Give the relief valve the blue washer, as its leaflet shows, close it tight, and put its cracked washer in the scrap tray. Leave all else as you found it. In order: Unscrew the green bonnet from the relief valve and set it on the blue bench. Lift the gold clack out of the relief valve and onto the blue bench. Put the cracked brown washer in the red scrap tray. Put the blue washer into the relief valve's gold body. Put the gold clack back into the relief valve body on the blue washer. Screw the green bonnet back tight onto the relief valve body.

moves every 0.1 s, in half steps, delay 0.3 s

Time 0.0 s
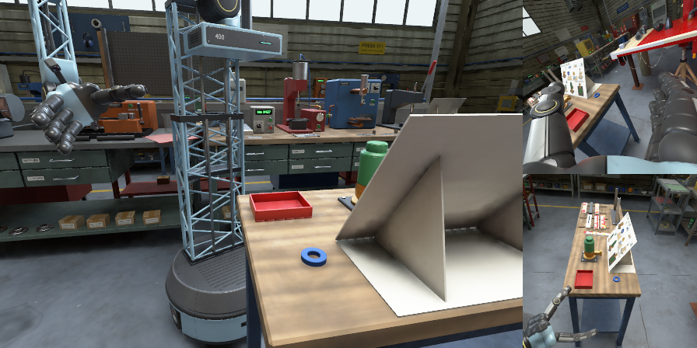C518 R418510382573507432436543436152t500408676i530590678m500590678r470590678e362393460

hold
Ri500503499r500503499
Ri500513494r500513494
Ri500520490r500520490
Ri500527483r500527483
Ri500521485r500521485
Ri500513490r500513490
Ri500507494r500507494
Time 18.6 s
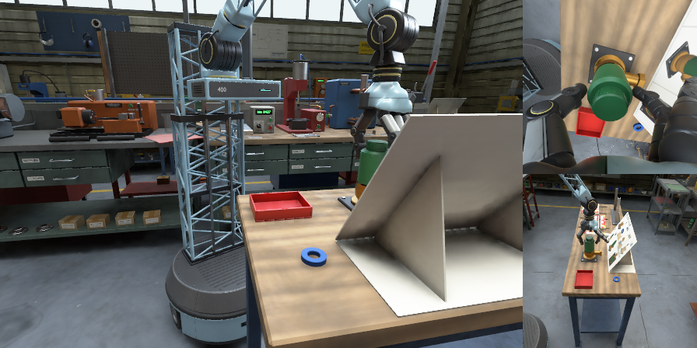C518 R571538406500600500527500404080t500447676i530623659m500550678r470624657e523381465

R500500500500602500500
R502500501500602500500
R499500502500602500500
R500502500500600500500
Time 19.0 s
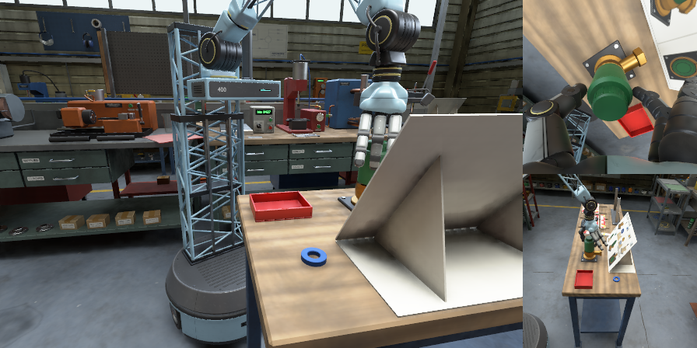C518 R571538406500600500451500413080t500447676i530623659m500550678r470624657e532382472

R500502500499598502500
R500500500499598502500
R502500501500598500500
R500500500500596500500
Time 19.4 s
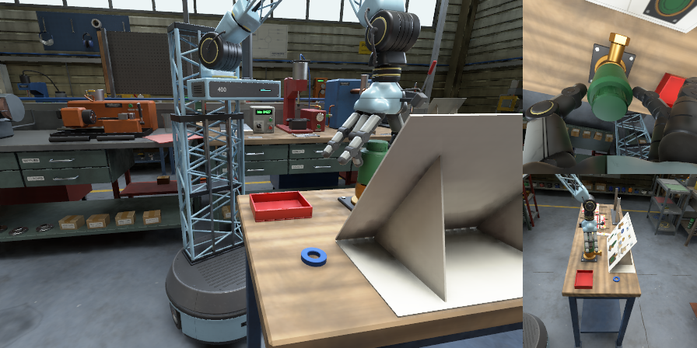C518 R571538406500600500404500472080t500447676i530623659m500551678r470624657e540385479

R498500499500594500500
R499500502500592500500
R500500500500588500500
R498500499499580502500
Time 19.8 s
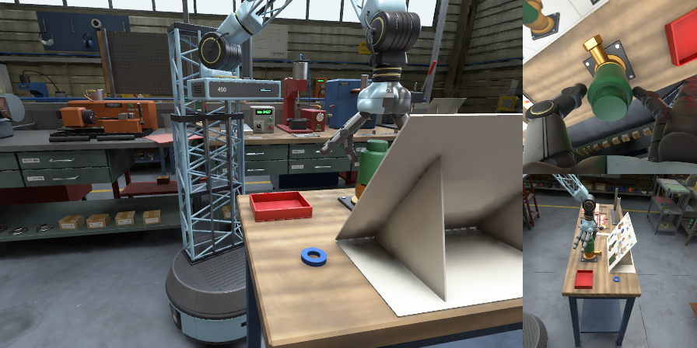C518 R571538406500600500411500545080t500447676i530623659m500551678r470624657e548389487

R498502499499562502500
R500500500500540500500
R500500500500518500500
R500500500500504500500
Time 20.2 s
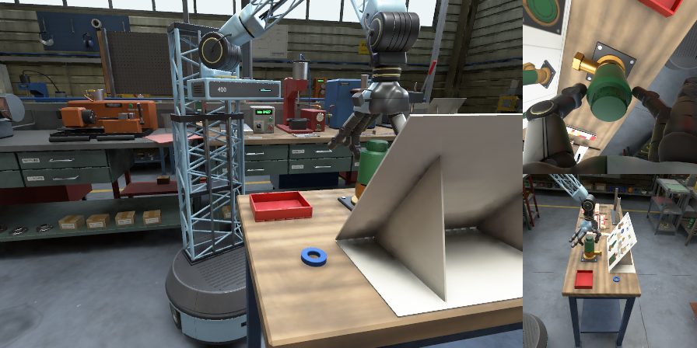C518 R571538406500600500455500589080t500447676i530623659m500551678r470624657e555394493

hold
hold
R500500500500498500500t500502500i500502498m500498500
R500500500500496500500t500505498m500495498
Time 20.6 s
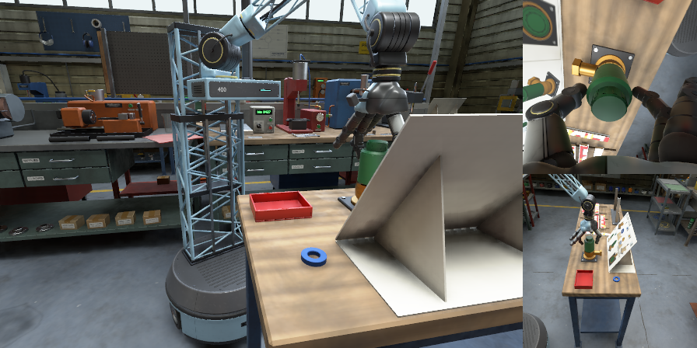C518 R571538406500600500467500594080t500447676i530623659m500551678r470624657e556395495

R500500500500492500500t500509493m500492493
R501500498500488500500t500511488m500490488
R500500500500476500500t500505495m500495493
R500500500500458500500t500506502i500502498m500489501r500499501
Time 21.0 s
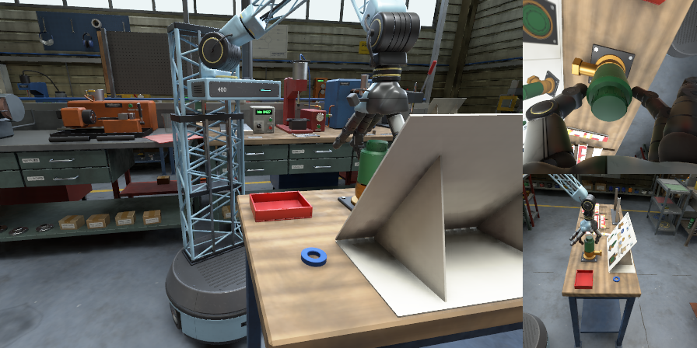C518 R571538406500600500465500594073t500451675i530622660m500547677r470624657e556395495

R498496499500434500500t500514503i500498501m500478501r500495504
R498498499500416500500t500521499i500494504m500467495r500492507
R500502500500406500500t500521497i500493505r500493506
R500502500500404500500t500521494i500495503m500467490r500492506
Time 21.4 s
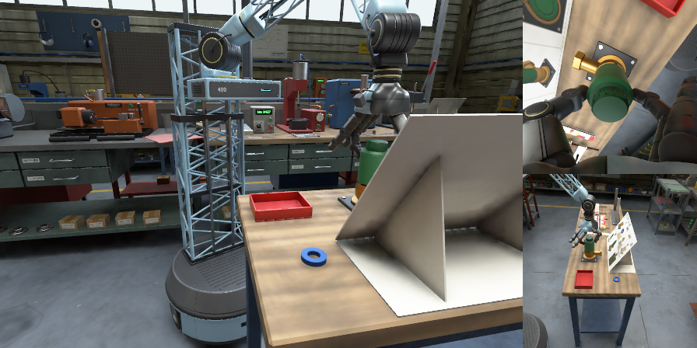C518 R571538406500600500443500582066t500454671i530621661m500544672r470624658e555394493

R500502500500404500500i500498501r500491506
R501502498500402500500i500501499r500493505
R501502498500402500500i500503498m500468490r500492505
R501502498500402500500r500492505
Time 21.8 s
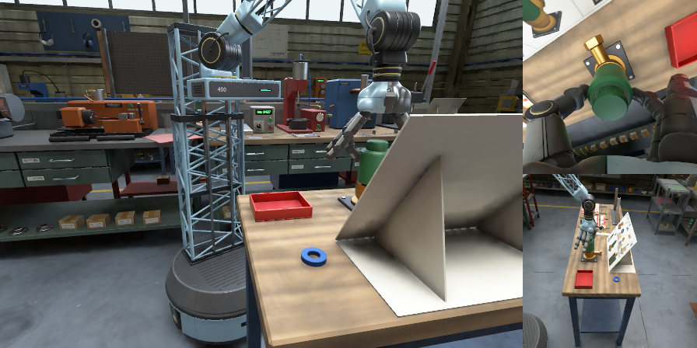C518 R571538406500600500403500525064t500456672i530606671m500543673r470614666e548388487

R501502498500402500500
R501502498500398500500
R501500498500396500500r500497501
R501500498500396500500
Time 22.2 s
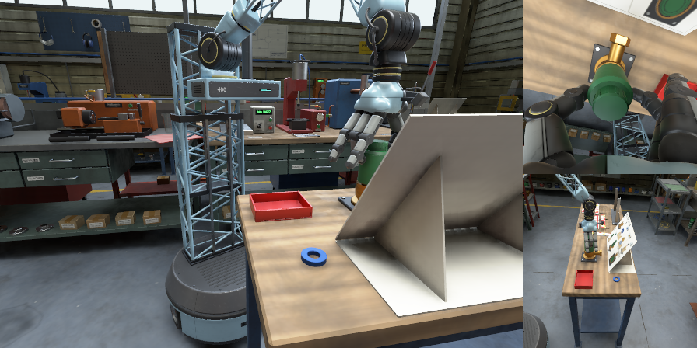C518 R571538406500600500412500453064t500456672i530604673m500543673r470604672e540384480

R501502498500398500500i500503498r500497501
R501500498500398500500r500496502
R503500499500396500500m500467490r500495502
R503500499500396500500
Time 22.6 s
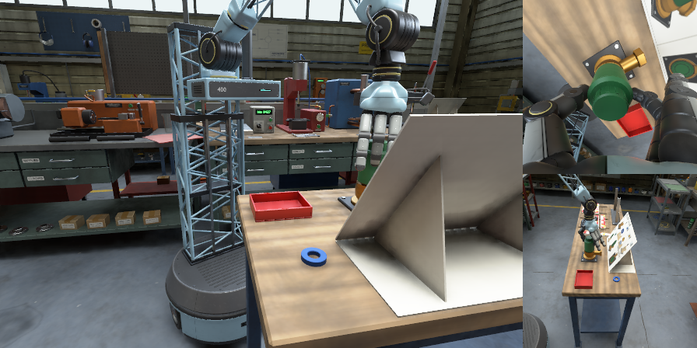C518 R571538406500600500471500404064t500456672i530605672m500543673r470600674e531382472

R503500499500396500500
R503500499500396500500
R502500501500396500500
R502500501500396500500
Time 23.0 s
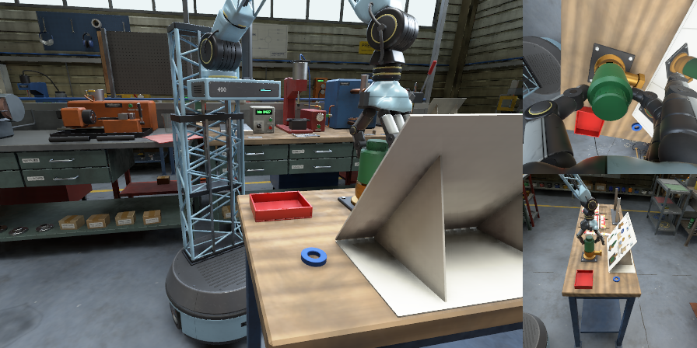C518 R571538406500600500547500412064t500455672i530605672m500543673r470595676e523381465

R502500501500396500500
R502500501500398500500
R502500501500398500500
R500500500500398500500
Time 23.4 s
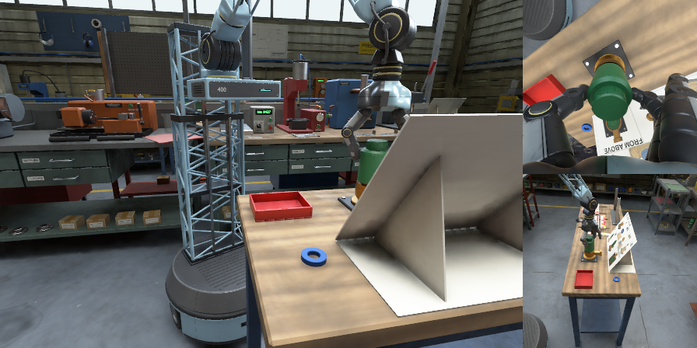C518 R571538406500600500593500463064t500455672i530605672m500542673r470595676e514381457

R500500500502398501500
R500500500502400501500
R500500500500402500500
R500502500500402500500
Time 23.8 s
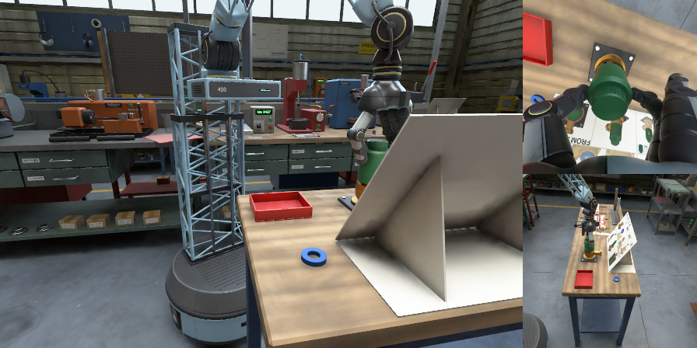C518 R572538406500600500588500548064t500455672i530605672m500542673r470595676e505383450

R498500499499404502500
R498500499499406502500
R498502499500406500500
R498502499500406500500
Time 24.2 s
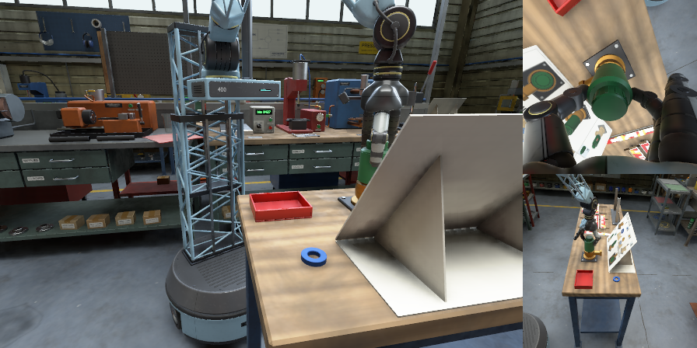C518 R572538406500600500531500595064t500455672i530605672m500542673r470595676e497387443

R498500499500406500500
R498502499500408500500e461532468
R498502499500410500500e440558450
R499502497500416500500e437568448
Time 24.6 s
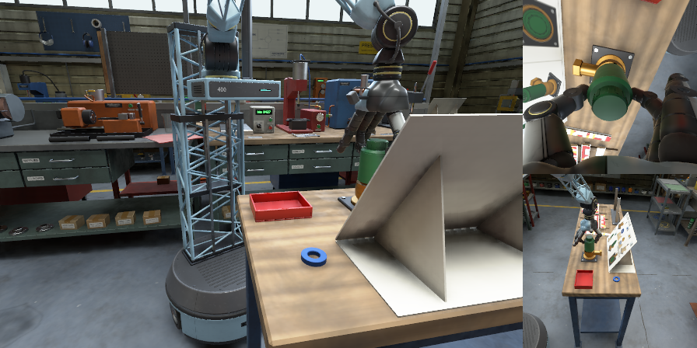C518 R572537407500600500460500592064t500455672i530605672m500542673r470595676e490392437

R499502497500426500500
R499502497500444500500e478528482
R499502497500464500500
R499502497500484500500
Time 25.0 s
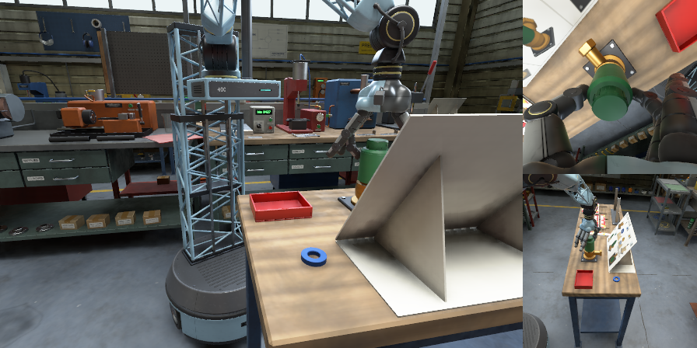C518 R572537407500600500412500548064t500455672i530605672m500543673r470595676e479402428

R499502497500496500500
hold
hold
R500500500500500500500
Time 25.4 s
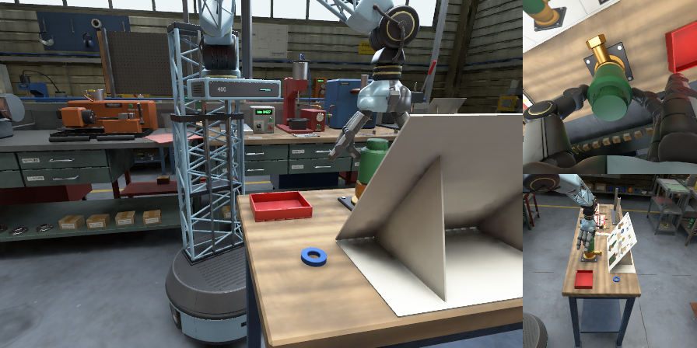C518 R572537407500600500403500526064t500455672i530605672m500543673r470595676e475406425

hold
hold
hold
R500500500500500500500
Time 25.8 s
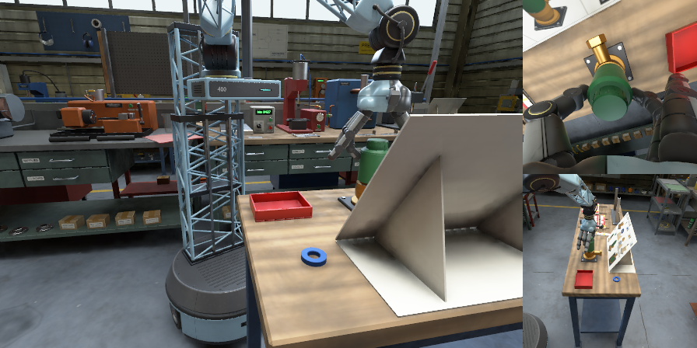C518 R572537407500600500403500525064t500455672i530605672m500542673r470595676e475406425

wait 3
R500500500500498500500t500516496m500476494
R499502497500496500500t500506499i500501499m500491499
R498502499500500500500t500500501i500501500m500500501
R498502499500510500500t500499502m500500502
R500502500500528500500t500499502i500502499m500500502
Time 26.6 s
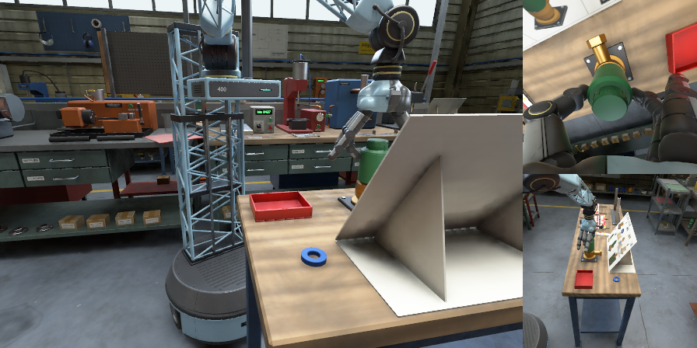C518 R572537407500600500403500524064t500455672i530605672m500543673r470595676e475406425

R500502500500548500500t500500503i500501500m500500503
R500500500500568500500t500498503i500501500m500502504r500502499
R500498500498580499500t500495502i500506496m500505503r500511494e520474517
R501500503500586500500i500512491r500517491e530466525
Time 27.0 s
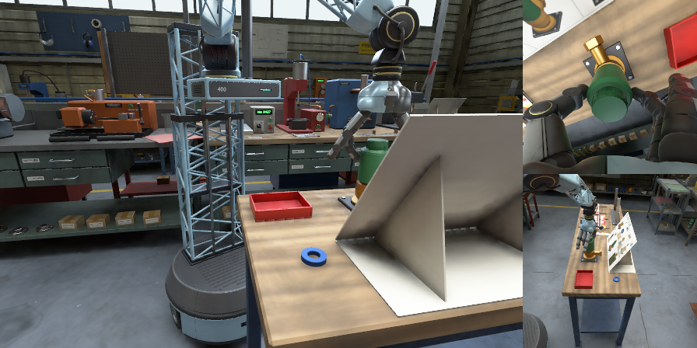C518 R572538407500600500407500537069t500452674i530606672m500545675r470595676e476405426

R499500502500588500500i500513490m500503500r500517490e547454536
R502498501500590500500i500509492r500515490
R500496500500592500500i500509493r500513490
R499498497498592499500i500509493
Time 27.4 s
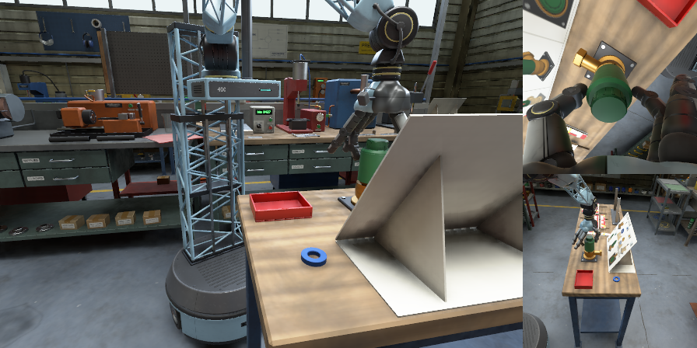C518 R572538407500600500446500584078t500448676i530612667m500550679r470608669e481399430

R498500499498592499500i500509493r500505495
R502500501500592500500r500503498
R500498500501594498500
R500498500501596498500
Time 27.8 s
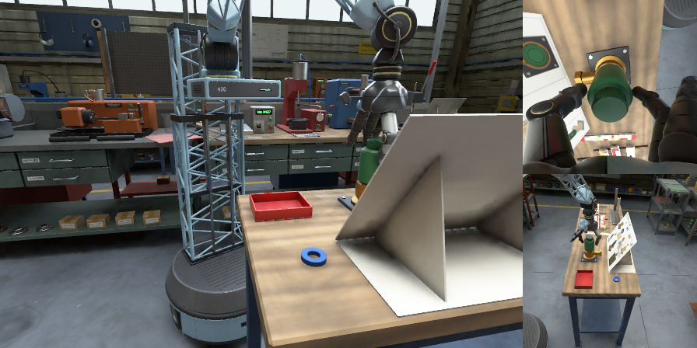C518 R572538406500600499513501599080t500448676i530621661m500551679r470622659e490391437

R499500502500598500500
R500500500500598500500
R500500500500598500500
R498498499500600500500
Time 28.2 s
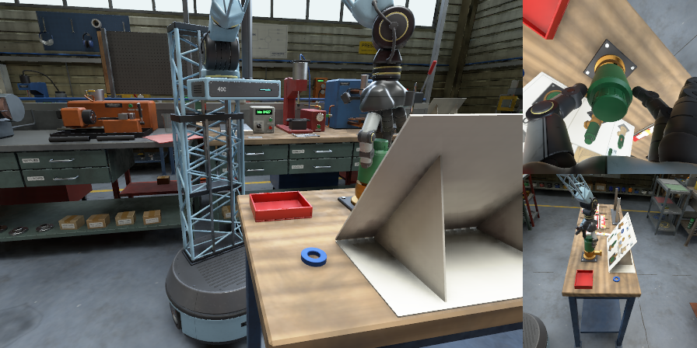C518 R572538406500600500576500565080t500448676i530623658m500551679r470625657e497387443

R500498500500602500500
R502500501500602500500
R500500500500602500500
R500498500500602500500
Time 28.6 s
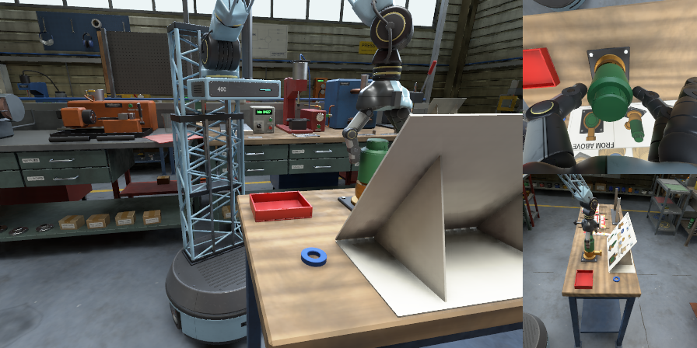C518 R572538406500600500600500495080t500448676i530623658m500551679r470625657e506383451

R499498502500602500500
R500500500500602500500
R500502500500602500500
R500500500500602500500
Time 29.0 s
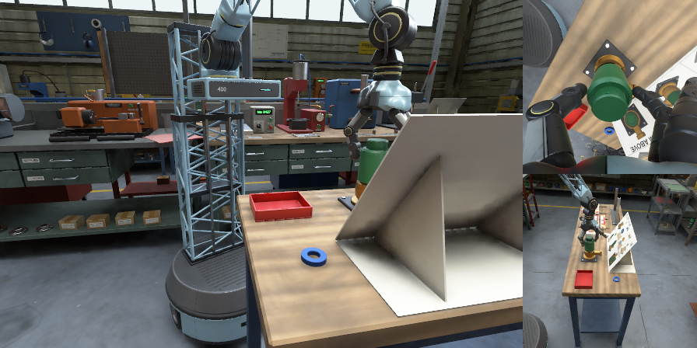C518 R572537406500600500567500425080t500448676i530623658m500551679r470625657e515381458

R499500502500602500500
R499500502500602500500
R500500500500596500500
R500500500500586500500
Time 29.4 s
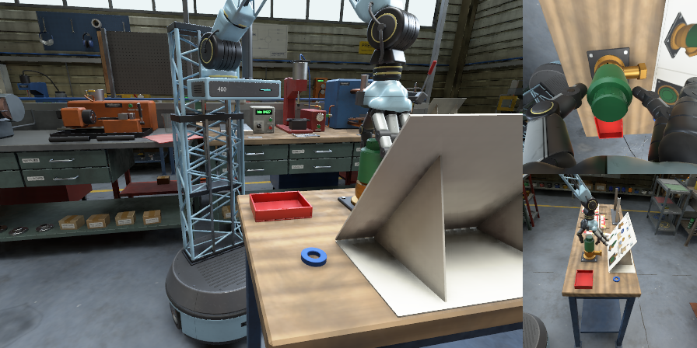C518 R572537406500600500494500400080t500448676i530623658m500551679r470625657e524381465

R500500500499566502500
R500500500499544502500
R500500500500524500500
hold
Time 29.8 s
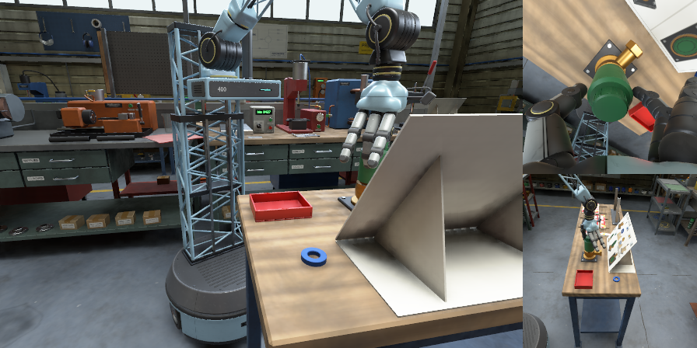C518 R571538406500600500431500427080t500448676i530623658m500551679r470625657e531382472

R500500500
hold
Rt500501500
Rt500504499m500496499
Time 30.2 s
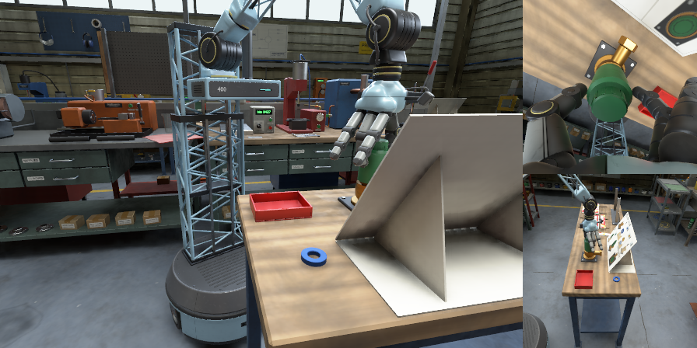C518 R571538406500600500421500439080t500448676i530623658m500551679r470625657e534382475

R497500501500496500500t500507494m500493495
R497500501500494500500t500510489m500490490
R500500500500492500500m500494492
R500498500498480499500t500505502m500492501r500499501
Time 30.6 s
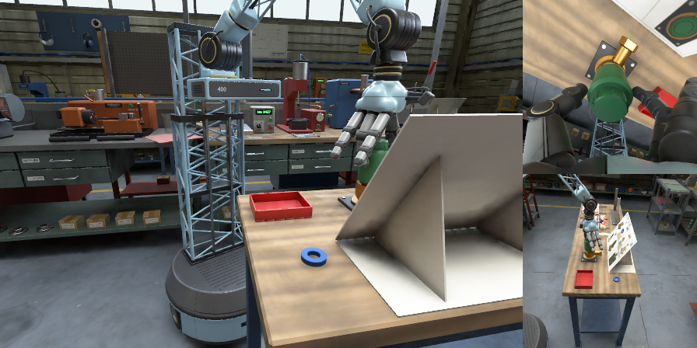C518 R571538406500600500421500438075t500450676i530623658m500548678r470625657e534382475

R498496499498464499500t500512503i500497502m500480501r500496504
R498496499500440500500t500519501i500494505m500468496r500492507e470492475
R500500500500414500500t500521497i500491507m500467492r500492507
R500502500500400500500t500522494i500493505m500467489r500492507
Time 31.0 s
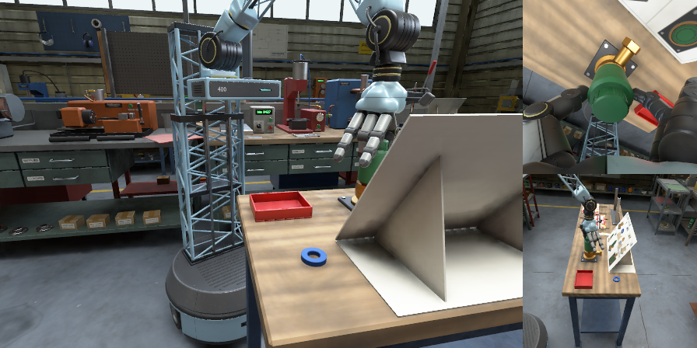C518 R571538406500600500429500429067t500454670i530623659m500545673r470624658e533382474

R500502500499398502500i500496503r500492506
R500502500499400502500i500499501r500493505
R500502500500400500500t500521495m500467490
R500502500500398500500
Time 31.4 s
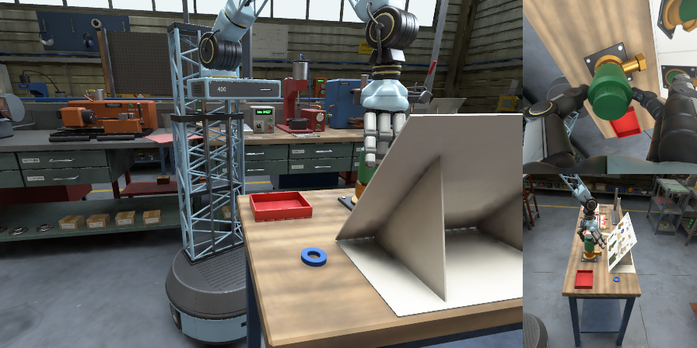C518 R571537406500600500487500401065t500455672i530609670m500543675r470614666e526380468

R500502500500398500500
R500502500500398500500
R500502500500400500500
R499502502500400500500
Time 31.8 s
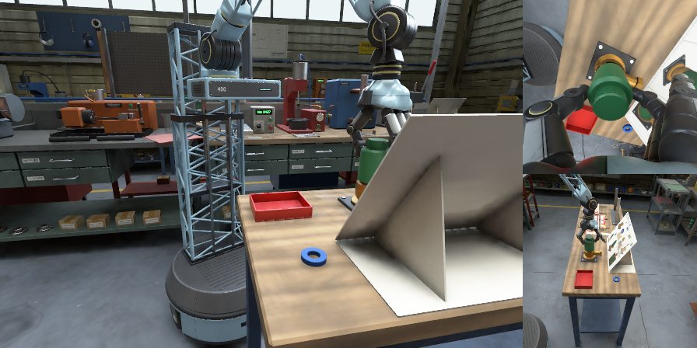C518 R571537406500600500560500420065t500456672i530609670m500544674r470607671e518380461

R501502503500400500500
R501502503500398500500i500499501r500501499
R499502502500398500500
R499502502502400501500
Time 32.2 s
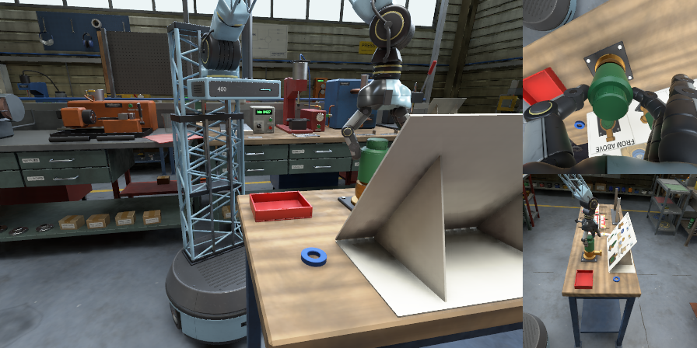C518 R571537406500600500599500484065t500456672i530609670m500544674r470606671e509381454

R498502504501404503500e458522464
R498502504499404502500
R498502504500404500500
R498502504502406501500
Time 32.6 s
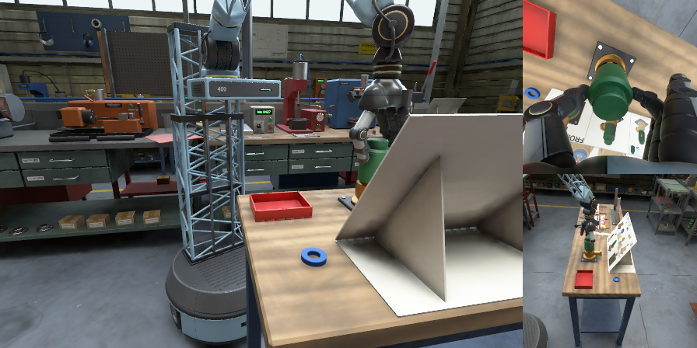C518 R572537406500600500582500557065t500455672i530606671m500543674r470603674e501384447

R496502503502408501500
R496502503500408500500
R496502503499408502500
R496502503499408502500
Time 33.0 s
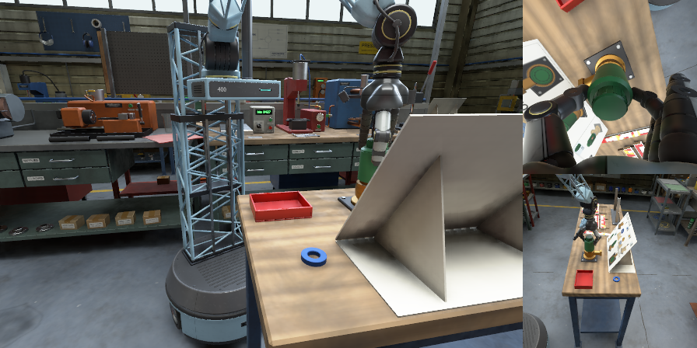C518 R572537406500600500524500597065t500455672i530606672m500543674r470602674e492389440

R496502503502408501500
R496502503502410501500
R497502501500416500500e470530475
R497502501499424502500
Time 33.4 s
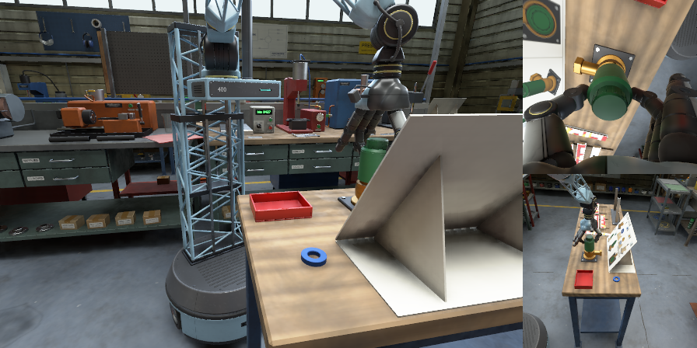C518 R572537407500600499455500589065t500455672i530606672m500543674r470602674e486394434

R497500501502440501500
R497498501502458501500
R497494501500472500500
R497492501500482500500
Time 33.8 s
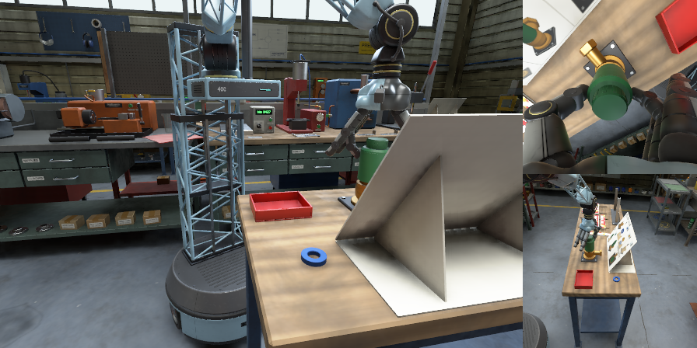C518 R572537407500600499412500548065t500455672i530606672m500543674r470602674e480400429

hold
hold
R499496502
hold
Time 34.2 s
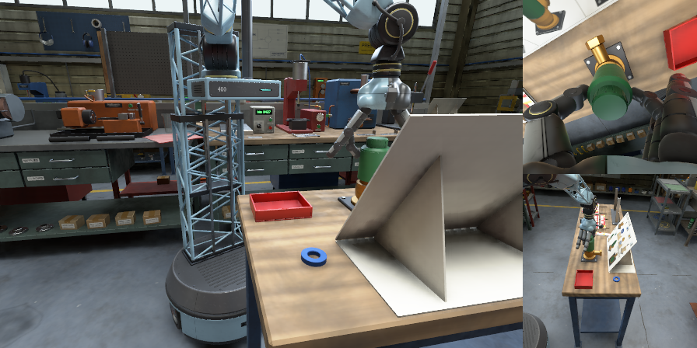C518 R572536407500600500404500529065t500455672i530606672m500543674r470602674e477402428

R499496502499500502500
R499488502
R499478502
R497462501
